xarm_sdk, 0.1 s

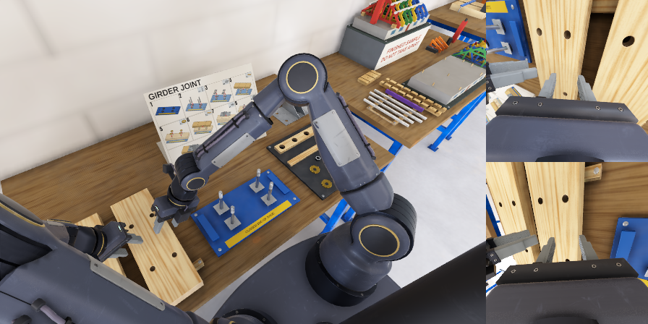R 431 146 84, 11 42 -90, 5 -91 -42, 47. L 430 250 84, 11 -42 -90, 5 91 -42, 42. Base. Camera 43 192 760, 51 -41 -76, -59 -80 3
right.set_servo_cartesian([430.6, 146.5, 84.2, -155.3, -6.9, 0.2])
right.set_gripper_position(365)
left.set_servo_cartesian([430.1, 250.4, 84.4, -154.8, 6.8, -179.8])
left.set_gripper_position(324)
base.move(0.0, 0.0, 0.0)

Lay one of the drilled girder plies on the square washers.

right.set_servo_cartesian([431.3, 148.7, 60.3, -155.2, -7.0, 0.1])
right.set_gripper_position(326)
left.set_servo_cartesian([431.4, 247.7, 61.4, -154.9, 6.9, -179.7])
